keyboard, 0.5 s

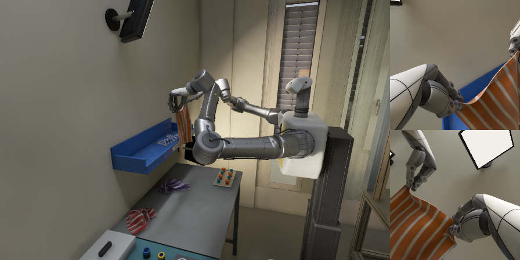R -44 192 1294, -67 75 1, -72 -64 -28, 0, tips 19 55 132, 25 68 135, 7 58 137, -11 57 132. L -101 207 1114, -25 94 26, 89 32 -33, 0, tips 17 -43 135, 26 -53 135, 6 -53 136, -11 -52 131. Base. Camera 831, 0 28 96, 100 1 0

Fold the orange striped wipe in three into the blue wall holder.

R> a1 r3 k7 e9 l12 L> a5 r26 s2 k6 e2 j2
